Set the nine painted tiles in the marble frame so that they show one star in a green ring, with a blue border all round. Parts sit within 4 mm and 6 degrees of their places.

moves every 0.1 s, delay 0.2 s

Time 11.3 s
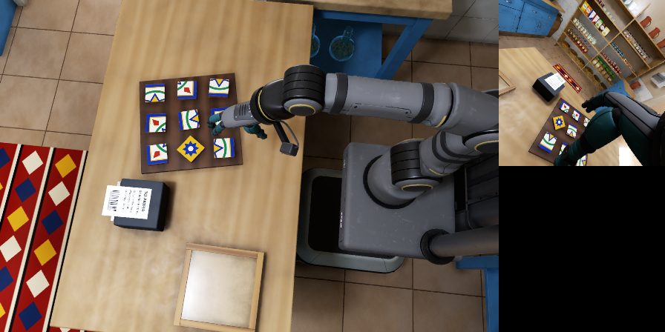C575 R494683321500600500401500511081t513490603i518589604m503590605e598647313

hold
Ri499500500m500492500
Ri497500500m500471494
Ri496500500m501454476
Ri496500500m502458464
Rm503477468
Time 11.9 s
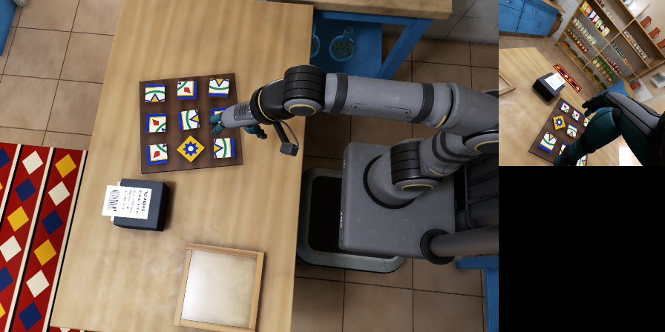C575 R494683321500600500401500511077t513490603i516589604m503570603e598647313

hold
Rm500498493
Rm500499495
R498500502499502501500t500503501i500496501m500500496
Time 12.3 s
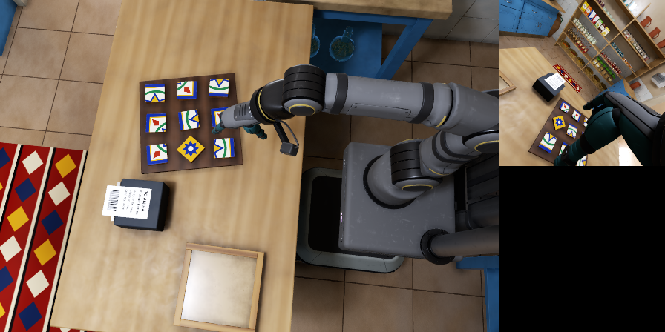C575 R494683321500600500401500511060t513490603i513588604m505537567e598647313

R495500508497506503500t500509501i500495501
R492501514496511505500t500510501i500495500
R489503520494516506500t500506500i500498499
R486506523493518508500t500503500i500501499
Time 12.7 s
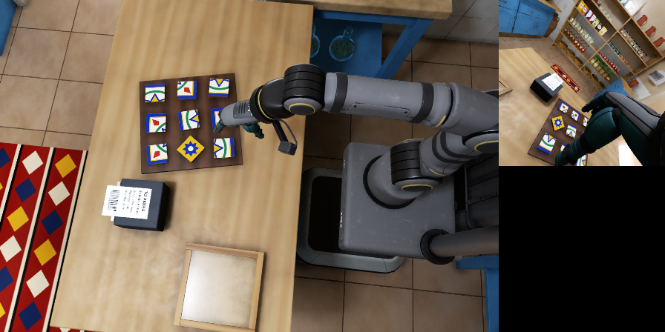C575 R493683323498600498401498516051t513495605i513581606m505537563e598647313

R484508526492519508500i500502499
R484510527492519509500i500503498
R483512528493519509500i500504498
R483514528493519509500t500501500i500507498
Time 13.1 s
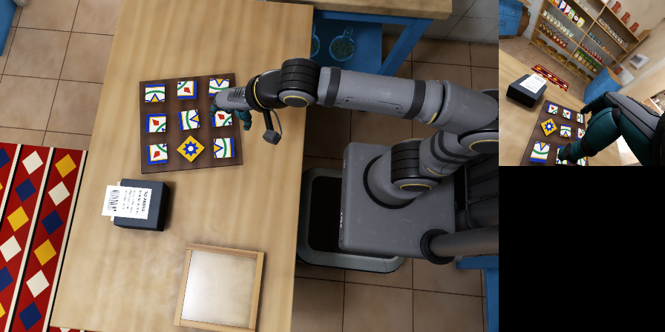C575 R488685330488599491408492537044t513500605i513577607m505537562e596647313

R482517529493519508500t500505500i500503499m500500499
R481519530492519508500t499500500i500505498m499500500
R480522531492520509500t500499500i500502499m500500501
R480524532493520509500i500503498m500500501
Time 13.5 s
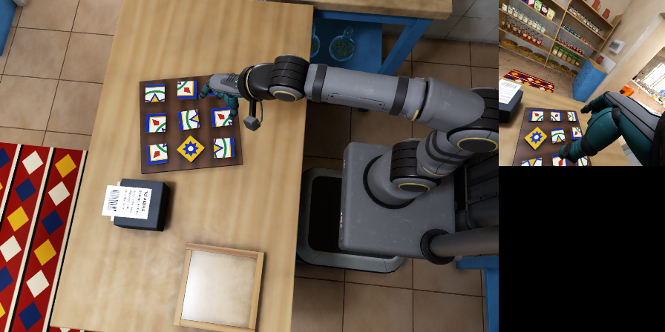C575 R482690340475596486420487559042t513502605i513578607m505537562e592647313

R480527532493519509500
R480529533493519509500i500503498
R479532533493519508500i500503498
R479534533493519508500t500502500i500506499m500500499
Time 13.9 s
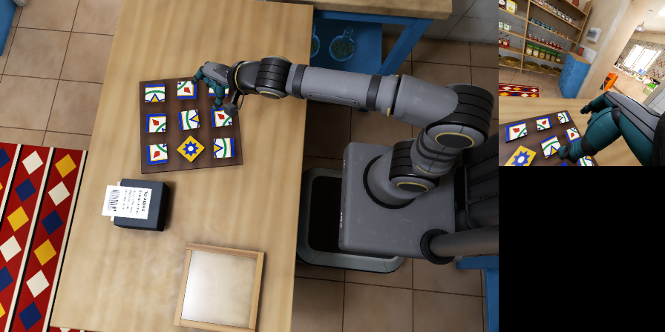C575 R474699352461591485439486578044t513501605i513577607m505537563e585647315

R479537533492519509500t500506501i500501500m500500498
R479539533492520509500t500511501i500496501m500500497
R479543533493520509500t500498500i500503499m500500501
R479546532493519508500i500503498
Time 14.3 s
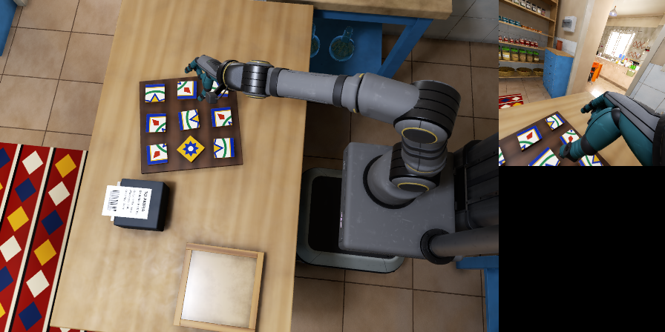C575 R467710362450586487457489590043t513502605i513579607m505537562e573650318

R480549530494519508500
R483549526494518508500i500499499
R487546520495515507500t500503500i500498501m500500499
R491538513497511506500t500498499i499500500m500500499
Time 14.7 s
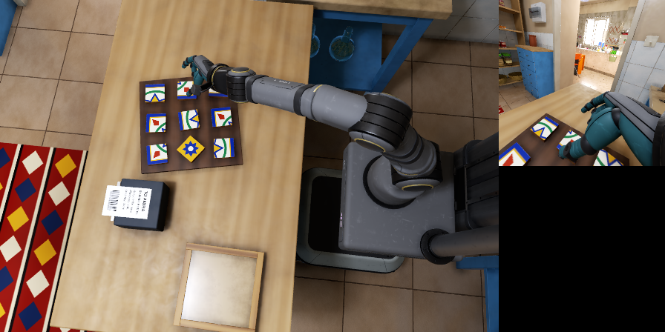C575 R459728375438578493484496599045t513501605i513580605m505537563e556658317

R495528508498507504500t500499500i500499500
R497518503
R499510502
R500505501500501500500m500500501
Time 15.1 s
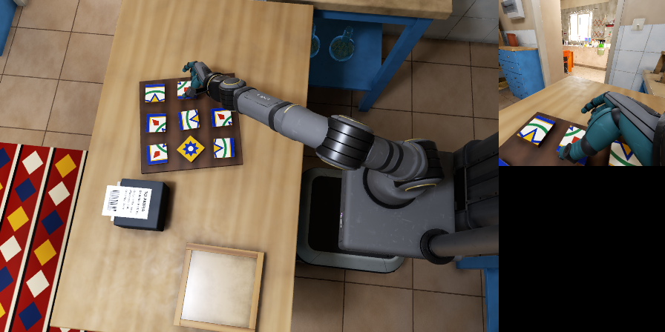C575 R456742380433574498497500600044t513500605i513578606m505537562e543669312

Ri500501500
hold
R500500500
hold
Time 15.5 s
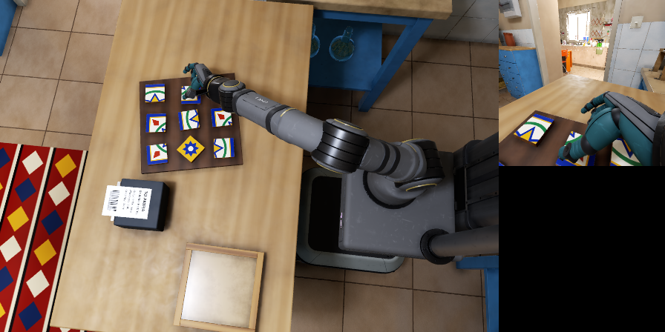C575 R455743380432574498498500600045t513500605i513578606m505537563e542672311

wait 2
R502496499
R506491496500499500500
R515488488500498500500
R524488481500497500500
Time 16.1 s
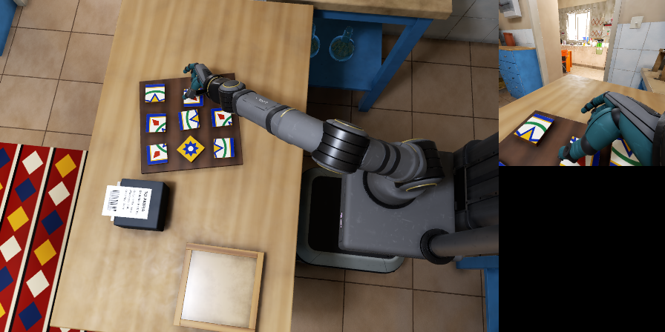C575 R456743380433574499498500600045t513500605i513579606m505537563e542672310

R533493473500497500500
R539498469500496500500
R540505467500496500500
R538510469500496500500
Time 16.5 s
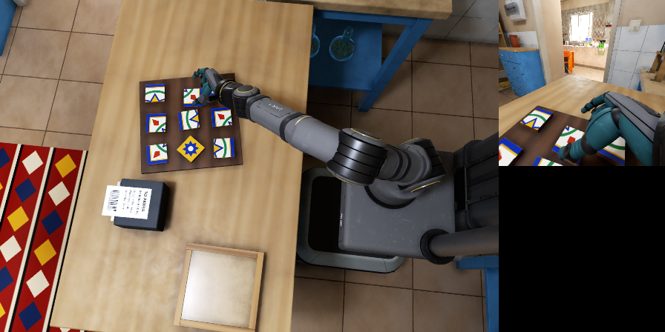C575 R465739372432574496494500600045t513500605i513579606m505537563e547666304

R531515475500497500500
R523518482500498500500
R514517490e497512481
R507514495e494512488
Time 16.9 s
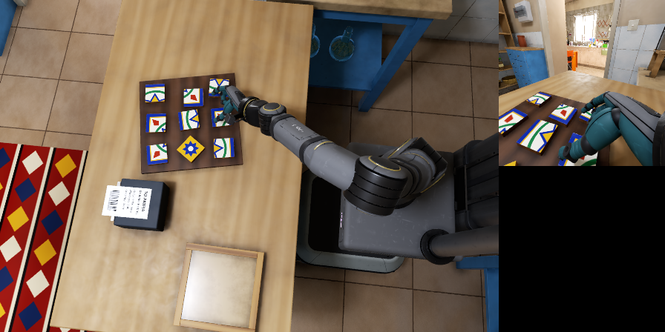C575 R478743361432573493490500599045t513500605i513579606m505537563e554665291

R503508499
R500504500
hold
hold
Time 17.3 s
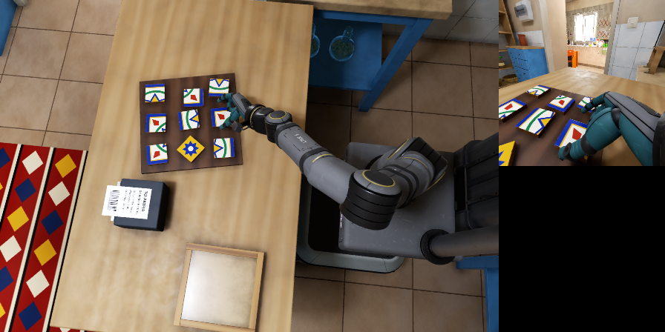C575 R480747359432573493489500599045t513500605i513579606m505537563e553668285

hold
R500505501
R500510501
R500514501
R500513500t500501500i500498500
